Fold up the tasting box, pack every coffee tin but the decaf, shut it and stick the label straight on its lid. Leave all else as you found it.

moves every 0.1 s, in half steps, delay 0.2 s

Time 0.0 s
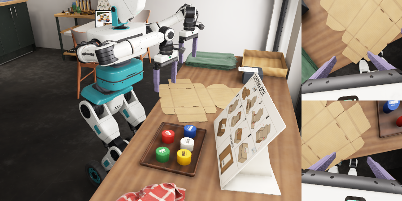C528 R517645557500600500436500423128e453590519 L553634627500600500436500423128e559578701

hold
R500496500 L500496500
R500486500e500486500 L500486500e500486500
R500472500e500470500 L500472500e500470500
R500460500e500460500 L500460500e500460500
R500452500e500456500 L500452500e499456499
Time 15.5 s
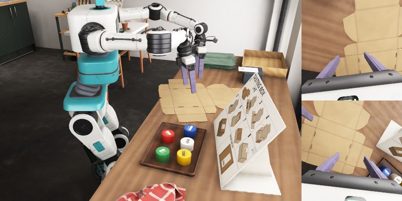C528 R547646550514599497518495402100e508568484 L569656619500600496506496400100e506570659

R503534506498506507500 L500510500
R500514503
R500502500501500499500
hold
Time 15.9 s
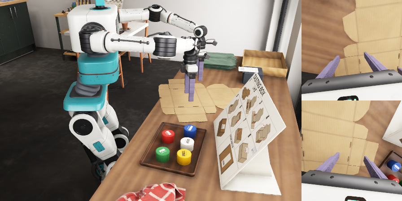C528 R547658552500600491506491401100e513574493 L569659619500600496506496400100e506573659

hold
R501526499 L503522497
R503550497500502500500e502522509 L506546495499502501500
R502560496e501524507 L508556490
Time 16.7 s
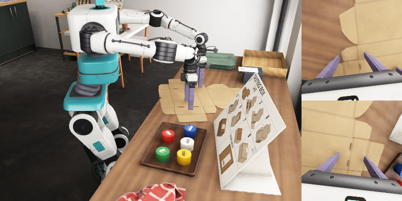C528 R547671551500600491504491400100e513580495 L570671617499600495504495400100e507581653

L502512487
L501512483
L501508480
L502498482
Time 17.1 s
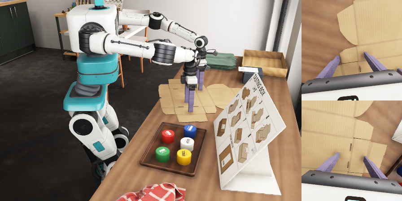C528 R547672551500600494505494400099e512581494 L570673617500600497504497400101e507582651

L501484486492500500500
L501466483
L501456477490500501500
L503458470490500501500
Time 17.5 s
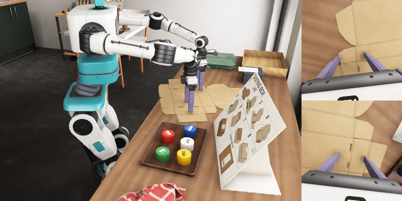C528 R547672551500600494505494400099e512581493 L570672615500600496504496400101e507582651

L502462466489502499500e501474504
L504460456477502499500
R500522497 L503458446467502500500
L503466441462502500500
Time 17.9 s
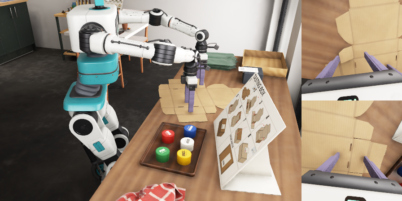C528 R547672551500600494505494400099e512581493 L570662612501600492504492400101e507576653

L503476438462500500500
L503492438465500500500
L503508438470500500500
R499522499 L503532446
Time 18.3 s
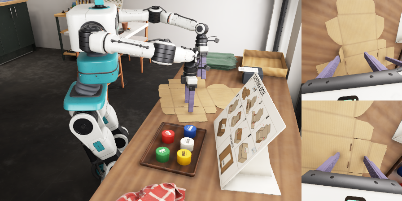C528 R547672551500600494505494400099e512581493 L571652602502595470504470405100e506575658

L502550466
L495530515503500500500
L477512570511500501500e487478555
L445510585521500500500
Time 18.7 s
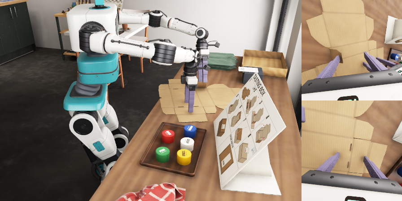C528 R547672551500600495505495400099e512581493 L571657591502591459504459409100e506581655

L412516572528500501500
L393520549528500501500
L388520534521500500500e473460551
L385518526517500501500
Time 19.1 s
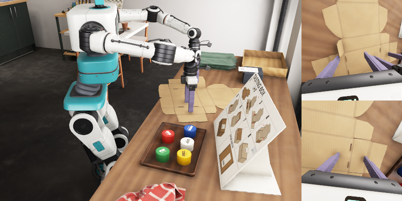C528 R547672551500600494505494400099e512581493 L559660606502596473504473404100e502575670

L386516523516500499500
L399516519514500501500
L413516517513500502500e491484511
L434512514510500502500
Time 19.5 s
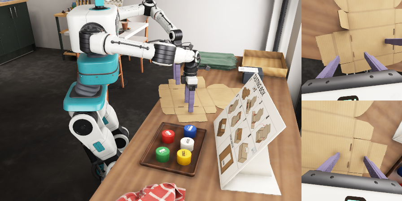C528 R547672551500600495505495400099e512581493 L533663612504599487504487401100e496567680

L450508510507500499500
L473506506
hold
hold
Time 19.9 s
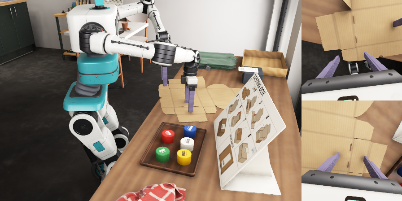C528 R547672551500600494505494400099e512581493 L516666615505600495504495400100e494565683

hold
hold
L504502502
L506504500501500501500
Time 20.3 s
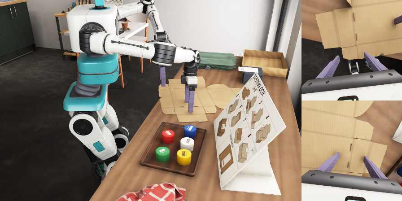C528 R547672551500600494505494400099e512581493 L516666616505600495504495400100e494565683

hold
hold
hold
L501518499497500500500
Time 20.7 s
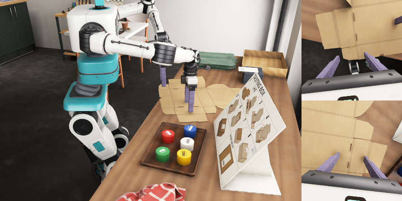C528 R547672551500600494505494400099e512581493 L517666615504600496504496400100e494565682

L502532496494500500500
L503534494496500501500
L503528494
L502516490
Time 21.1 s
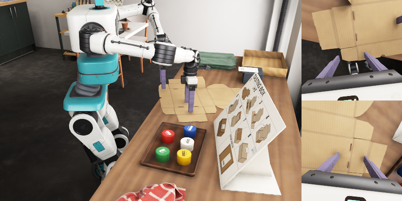C528 R547672551500600494505494400099e512581493 L517671615504600493504493400100e494568683

L502506487
L502502487
L502500487
L502490487e503488494
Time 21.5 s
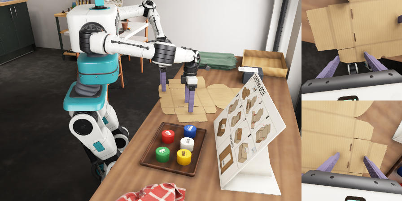C528 R547672551500600494505494400099e512581493 L517673613504600494504494400100e496570681

L502478487
R499524499494502500500 L504466483
L502460479494502500500
L503460473492502500500
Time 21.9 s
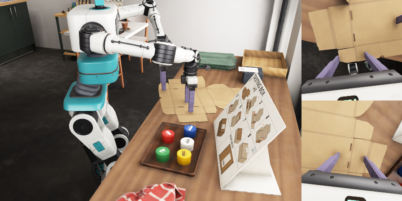C528 R547672551500600494505494400099e512581493 L517670612504600495505495400101e496568680

L503462468489502499500
L503460459477502499500
L504458456467502500500
L505462455465502500500
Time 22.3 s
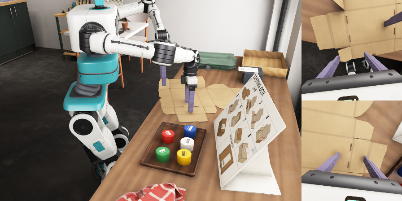C528 R547672551500600495505495400099e512581493 L517659606505599487504487401100e495564682

R499522499 L504468451466502498500e480508526
L504482448472502499500
L504496448476500500500
L504520451484500501500
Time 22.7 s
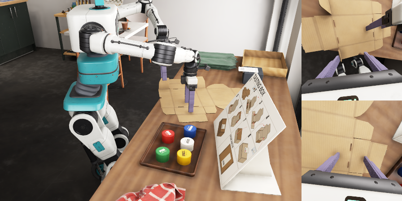C528 R547672551500600495505495400099e512581493 L517653597505594466502466406100e491565687

L505536463
L507528510504500502500
L516512559511500501500
L543508577518500502500e489484512
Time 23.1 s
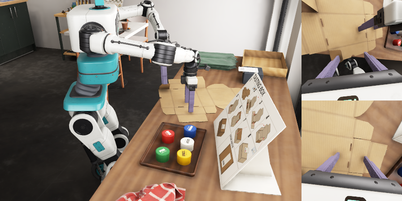C528 R547672551500600495505495400099e512581493 L517657588505591458502458409100e493570684

L569512576524498505500e508484488
L574518576525498507500e515490478
L567520583524500505500
L557522589522500504500
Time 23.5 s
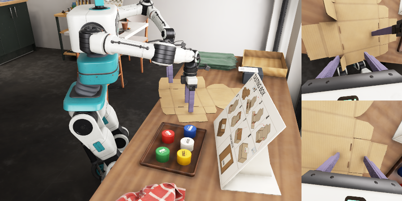C528 R547672551500600495505495400099e512581493 L528659604503596472504472404100e492568686

L547524590520500501500
L539522581517500501500
L531518569514500501500
L526514555511500501500e500498500
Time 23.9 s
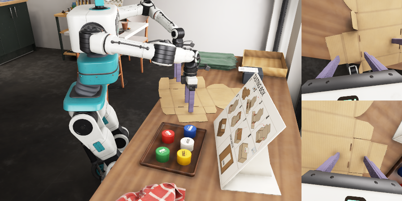C528 R547672551500600495505495400099e512581493 L539663624500599487504487401100e493569684

L521510541510500499500e500496500
L513506523e500498500
Le500500500
hold
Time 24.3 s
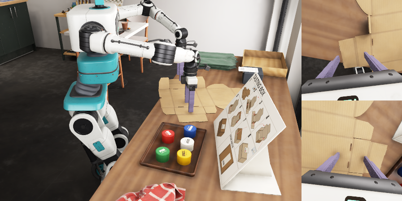C528 R547672551500600495505495400099e512581493 L544665635500600495504495400100e493569685

hold
L503520503
L503536506
L501538504
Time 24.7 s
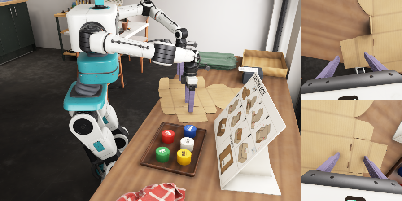C528 R547672551500600495505495400099e512581493 L544666635501600495504495400100e493569685

L503530497500502500500
L503520492
L502510487
R499522499 L504508483
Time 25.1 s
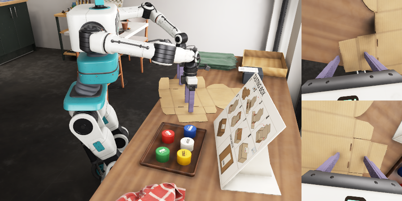C528 R547672551501600495505495400099e512581493 L544673635500600496503496400100e494573684

L502506479
L504494483494500500500
L502480490492500500500e494486508
L502466493492500500500
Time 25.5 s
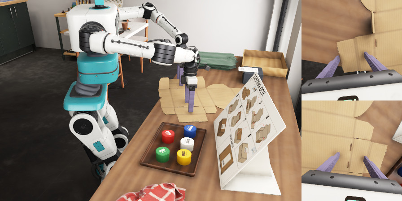C528 R547672551500600495505495400099e512581493 L544672633500600497503497400100e495573682

L502460487493500501500
L502460482493500501500
L503460473492500500500
L503458459480500499500
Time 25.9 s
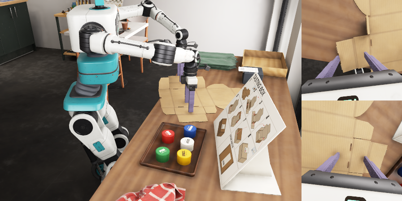C528 R547672551500600495505495400099e512581493 L544664632500600492503492400101e493569684

L503456446469502498500
L503464441462502500500
L502478436460502501500
L502498436463500501500e489530515
